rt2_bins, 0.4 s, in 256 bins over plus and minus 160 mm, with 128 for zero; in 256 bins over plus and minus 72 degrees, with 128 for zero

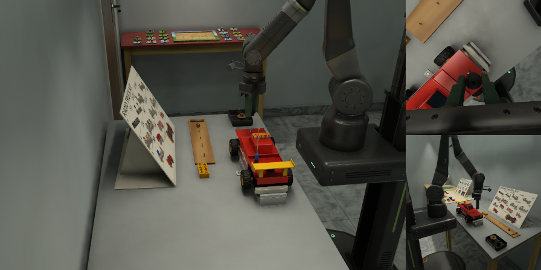R 336 -143 158, 0 -1 -100, -62 -78 0, 27. Base. Camera 673 1165 776, -11 -88 -47, -99 13 0

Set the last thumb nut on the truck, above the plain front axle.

0 127 137 120 128 128 140 207 128 128 128
